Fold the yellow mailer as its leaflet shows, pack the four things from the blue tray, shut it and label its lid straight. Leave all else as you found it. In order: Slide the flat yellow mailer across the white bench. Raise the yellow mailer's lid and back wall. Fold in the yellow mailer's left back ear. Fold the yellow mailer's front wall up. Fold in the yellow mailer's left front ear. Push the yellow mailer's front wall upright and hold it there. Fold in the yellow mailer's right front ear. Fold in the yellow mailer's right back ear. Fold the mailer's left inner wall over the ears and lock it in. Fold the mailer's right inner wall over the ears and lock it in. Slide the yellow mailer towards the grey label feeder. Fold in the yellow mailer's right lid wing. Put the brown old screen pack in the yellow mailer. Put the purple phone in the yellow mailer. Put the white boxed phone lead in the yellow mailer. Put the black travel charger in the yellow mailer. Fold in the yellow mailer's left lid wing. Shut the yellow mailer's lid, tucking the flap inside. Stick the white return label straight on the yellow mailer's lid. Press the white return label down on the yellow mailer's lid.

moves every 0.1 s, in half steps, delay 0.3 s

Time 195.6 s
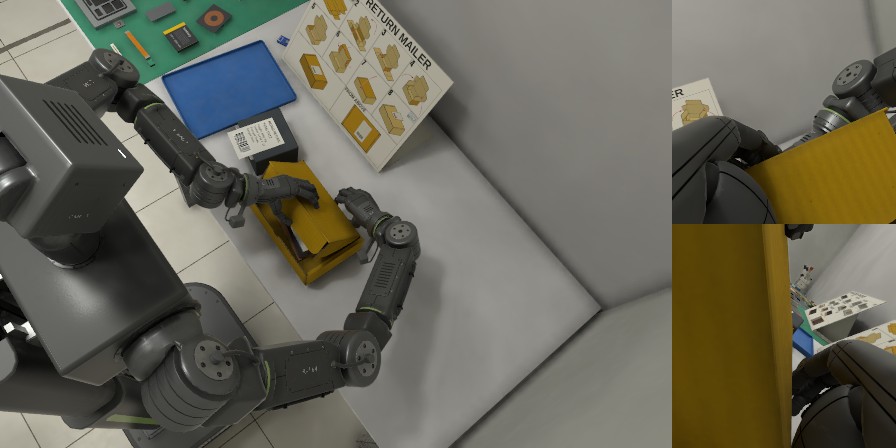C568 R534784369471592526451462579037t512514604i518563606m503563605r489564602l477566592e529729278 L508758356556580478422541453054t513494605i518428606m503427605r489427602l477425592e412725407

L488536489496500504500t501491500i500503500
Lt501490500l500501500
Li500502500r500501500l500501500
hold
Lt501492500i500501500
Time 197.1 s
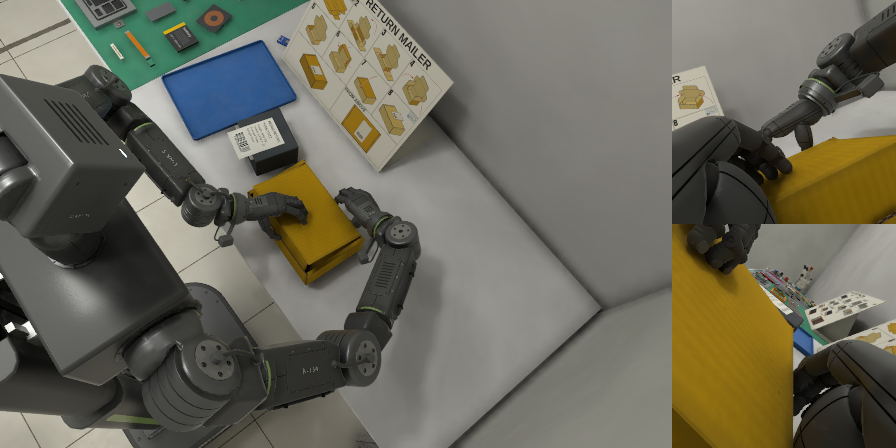C568 R534784369471592526451462579037t512514604i518564605m503563605r489564602l477566592e528729279 L503770352557579479423543453057t512497604i518430606m504425605r491423601l477427591e406731402

L494526494
Ri500499500 L496512496m499500500r498501501
L493478493m499501500r498502501e502490510
L487452490e503484517
L487450490r500503500e502484516
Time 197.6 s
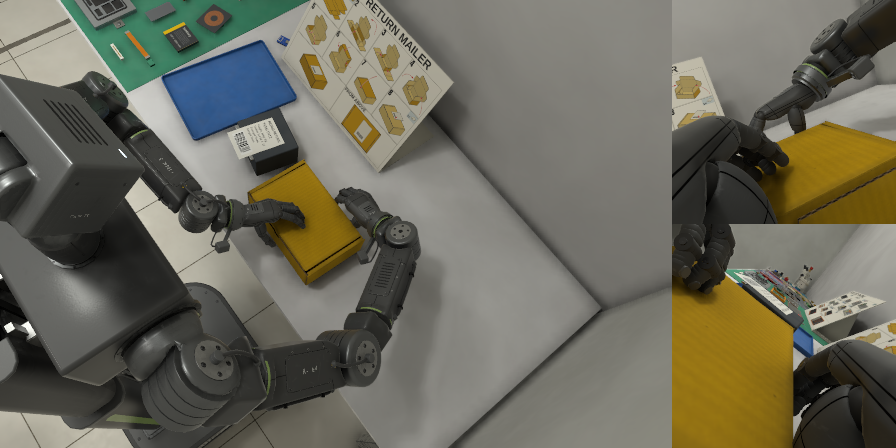C568 R534784369471592526451462579037t512514604i517564606m503563605r489564602l477566592e528729279 L501776351557579479423543453068t512500604i518421606m504420605r490417602l477419589e404734399

Le500490511
L496484496r501501499
hold
hold
hold
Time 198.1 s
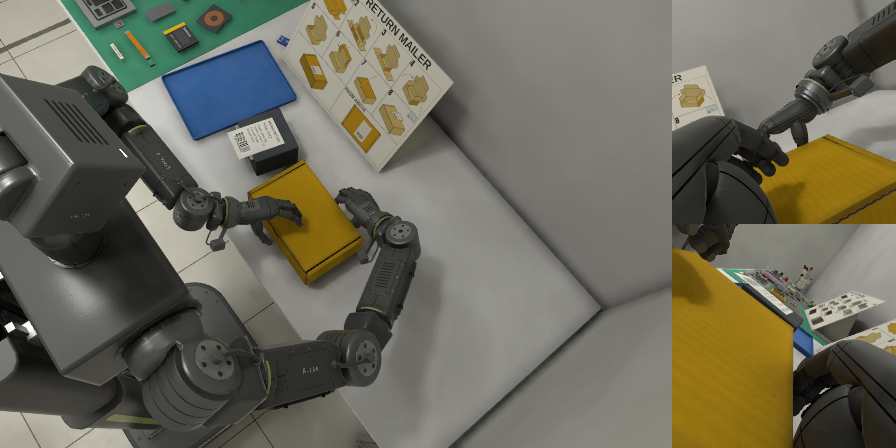C568 R534784369471592526451462579037t512514604i517563606m503563605r489564602l477566592e528729278 L500769350557580478423542453067t512500604i518421606m503420605r489421602l477419590e405732402

hold
Lt500501500i500498500r500501500
Lt500504500i501495500m501497501r500514498l500507502
Lt500508500i501493500m502493501r501537484l503528501
Lt501508499i502494499m502491500r502542463l506546483
Lt501506499i501495499r502527459l505538463
Lr501509475l502517462
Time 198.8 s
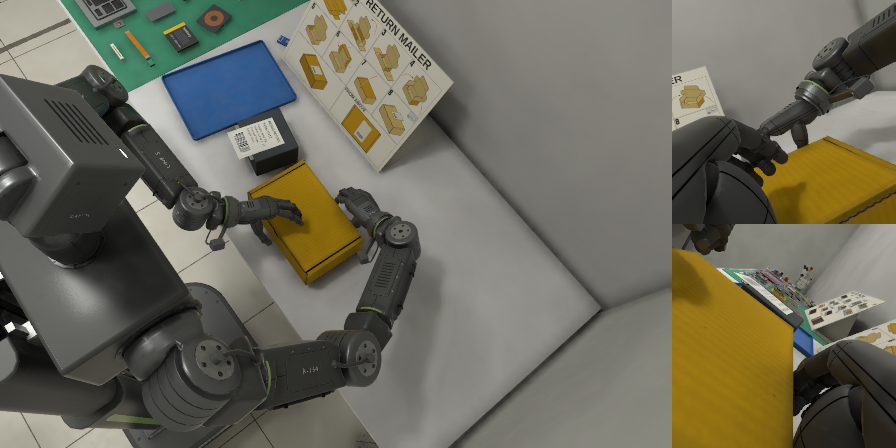C568 R534784369471592526451462579037t512514604i517563606m503563605r489564602l477566592e528729278 L500769350557580478422542453076t512505605i519416606m504417606r490439598l478431592e405731402

Ll500502480
Lr500500498l500499493
Lr500500498l500499497
hold
Lr500500498
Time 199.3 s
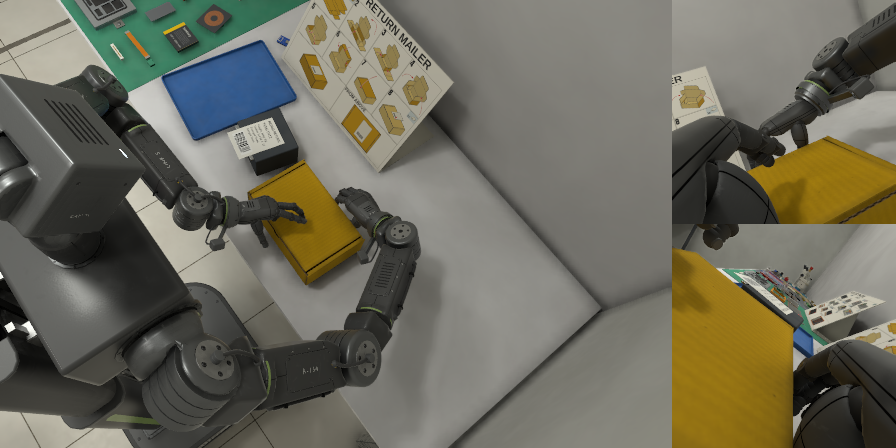C568 R534784369471592526451462579037t512514604i517563606m503563605r489564602l477566592e528729278 L500769350557580478422542453081t513511603i520411604m505411605r492467558l482468551e405731402

hold
hold
Lr500500499
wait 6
R501488499499500499500t500501500i500499500r500498500l500498500 L486494509497516500500t499492501i500506501m500504500
R501478499497498497500t501506500i500496500m500499500 L474490522494532500500t499486501i500512501m500510500
R504468498496498493500t501511499i500494499m500497500 L463486534494546500500t500485501i500513501m500512500
R503464500496498493500t501513497i500493498m500496499 L459484538493550502500t500487500i500511500m500512500
R504464498496500493500t500497500i500502500m501500500 L459482538492552500500t500487500i500511500m500512500
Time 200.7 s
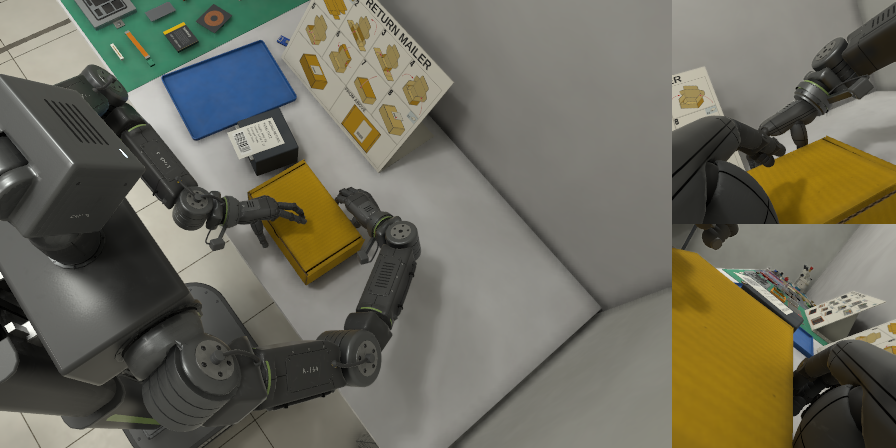C568 R534783369471592526451463579036t512514604i517563606m503563605r489564602l477566592e529729278 L499769350556579477422542454081t513509604i520413605m505412605r492467556l482467550e404731402

R504464498494500494500m500501500 L460482536492552500500t500493500i500510500m500512500
R506464497494500494500m500502501 L461484538492554500500t500495500i500500499m500501500
R507464496494498494500 L460486539492554500500t501485498i500504499m500504499r500499498l500500499
R506462494496498493500 L460484539492554500500t500498500i500503500m500504500r500499500l501500500
R504464493496498493500 L460486539492552500500t501492499i500507500m500508499r500500499l500500499
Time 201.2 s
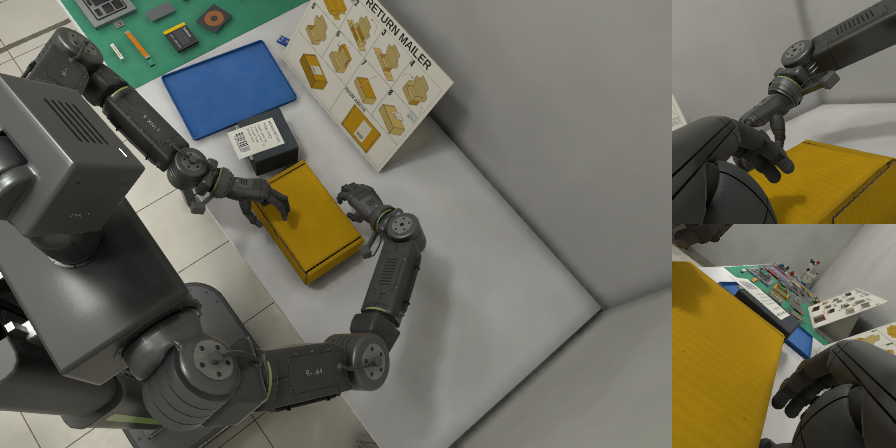C568 R535777369475594522449467579028t513520604i517560605m504561605r489563602l477564592e532726276 L492766356545578457411541480044t513488604i520432606m505431605r492467556l482467550e394716412

R503466489496500493500 L460486539492552500500t500506500i500502500m500502500r500500501l500500501
R504468484494500494500 L461488541494548500500t500504500
R502470480494500494500 L461490541501526493500
R502474474494498494500 L460490539509498484500
R498478470496498493500 L459494538515476478500
